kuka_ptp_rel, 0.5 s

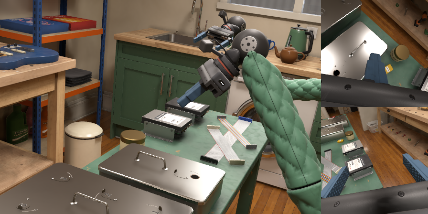R joints 66 30 -37 114 -98 65 -4, 737 26 261, 32 88 -36, 95 -30 10, 110. L joints 2 69 47 118 -119 106 35, 538 751 232, 62 29 -73, 51 -86 8, 0. Torso joints 488. Camera 208 1636 533, 38 -87 -32, -89 -43 11

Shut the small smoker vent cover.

R: PTP_REL {A1 -0.17, A2 0.05, A3 -0.02, A4 0.05, A5 -0.03, A6 -0.09, A7 -0.09}
L: PTP_REL {A1 -17.30, A2 2.71, A3 7.39, A4 -4.40, A5 4.08, A6 4.00, A7 5.66}
SET_torso({t1 1.7})
